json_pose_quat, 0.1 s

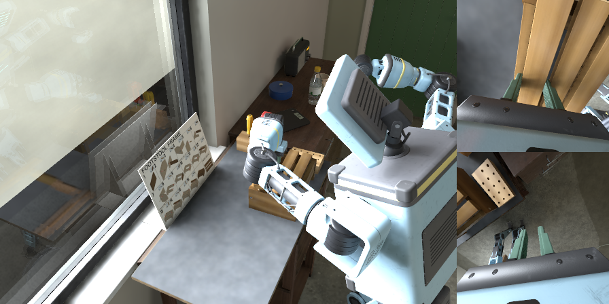R 409 -396 1130, 0 0 -100, 0 -100 0, 22. L 540 -30 984, 0 0 -100, -93 -36 0, 41. Base. Camera -294 955 2078, 58 -52 -62, -69 -72 -4
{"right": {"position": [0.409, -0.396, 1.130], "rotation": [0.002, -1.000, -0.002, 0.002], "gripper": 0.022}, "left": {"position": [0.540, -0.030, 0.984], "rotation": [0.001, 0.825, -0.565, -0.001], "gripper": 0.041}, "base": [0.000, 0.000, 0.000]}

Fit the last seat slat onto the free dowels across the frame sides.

{"left": {"position": [0.540, -0.030, 0.977], "gripper": 0.031}}
